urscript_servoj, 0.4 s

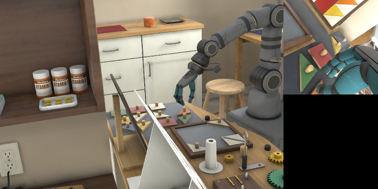R joints 6 -11 2 124 5 30 -6, 450 -5 65, 1 1 -100, 100 -2 1, 22, tips 13 22 105, 20 56 106, 6 56 105. Torso joints 356. Base. Camera 1101 1042 568, -38 -85 -35, -90 43 -7
servoj([0.1076, -0.1946, 0.0401, 2.1612, 0.0923, 0.5217, -0.1071])
rq_move(185)
set_thumb([0.013, 0.022, 0.105])
set_index([0.020, 0.056, 0.106])
set_middle([0.006, 0.056, 0.105])
set_torso([0.356])
set_base([0.000, 0.000, 0.0000])

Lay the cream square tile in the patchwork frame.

servoj([0.1879, 0.0613, -0.1859, 1.8935, 0.3688, 0.5897, -0.5633])
rq_move(184)
set_index([0.020, 0.057, 0.106])
set_base([0.000, 0.000, -0.0001])
